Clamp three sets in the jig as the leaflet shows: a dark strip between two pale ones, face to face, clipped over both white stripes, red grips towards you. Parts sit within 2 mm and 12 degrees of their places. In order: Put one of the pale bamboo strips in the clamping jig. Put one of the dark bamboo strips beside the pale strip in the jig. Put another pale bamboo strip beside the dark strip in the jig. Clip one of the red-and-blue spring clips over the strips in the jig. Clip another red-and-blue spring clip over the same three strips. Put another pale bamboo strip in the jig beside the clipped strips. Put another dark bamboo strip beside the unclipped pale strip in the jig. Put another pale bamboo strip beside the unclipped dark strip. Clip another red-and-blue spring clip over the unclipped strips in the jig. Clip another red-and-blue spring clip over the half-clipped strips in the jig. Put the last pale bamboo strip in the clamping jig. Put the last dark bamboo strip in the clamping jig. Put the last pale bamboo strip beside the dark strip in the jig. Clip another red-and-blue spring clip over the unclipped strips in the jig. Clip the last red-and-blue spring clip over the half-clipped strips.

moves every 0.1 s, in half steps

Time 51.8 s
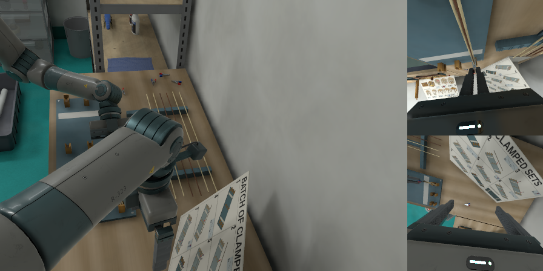C543 R494657344500600500542500409128e447575275 L464713422525550417596500529009e369685511

hold
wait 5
L498498501500500500531
hold
hold
hold
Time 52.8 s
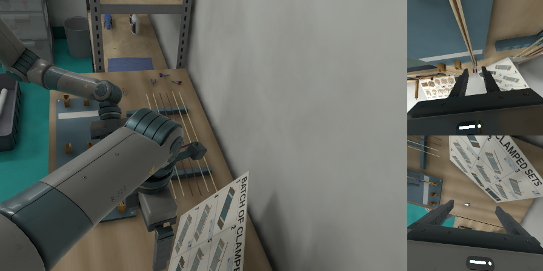C543 R494657344500600500542500409128e447575275 L464713422525550417596500529040e369685511

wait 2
L498474501
L498448507
L501424533506502500500
L502420568515502500500
L507446612523504502500
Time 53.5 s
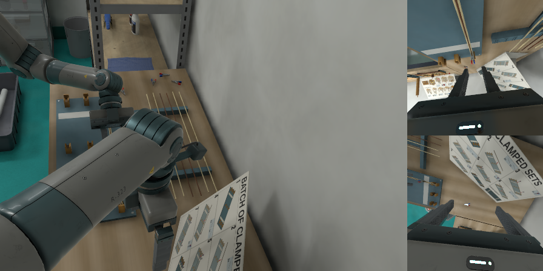C543 R494658344500600500542500409128e447575275 L465703426525553419596499529040e372682515

L508482647530504504490
L510510667535506505500
L509520674536506505500
L510522675536506505500
L510520675537506507500
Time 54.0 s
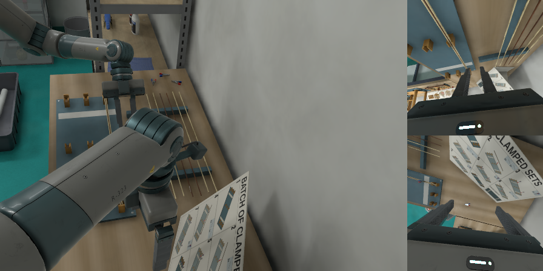C543 R494657344500600500542500409128e447575275 L467703459521571433597495525030e375670535

L510520675537506507500
L510520675537506507500
L510522675537506507500
L510520677537506507500
L508520678537508509500
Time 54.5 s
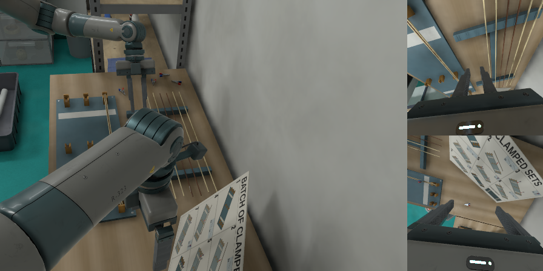C543 R494658344500600500542500409128e447575275 L470708496514587453598494519030e378657549

L508518678537508509500
L508518678537508509500
L508518678537506509500
L508518678537506509500
L508518678537508509500
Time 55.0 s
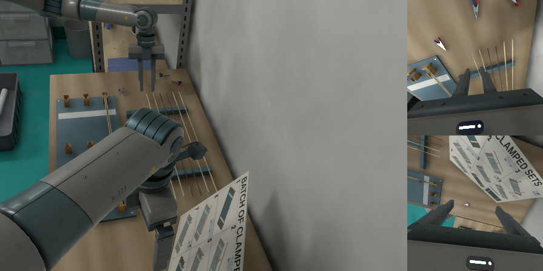C543 R494658344500600500542500409128e447575275 L473712534507597477599496512030e384646556

L510520675537508509500
L509526665536508509500
L507542627527506507500
L503556580518504504500
L500552537
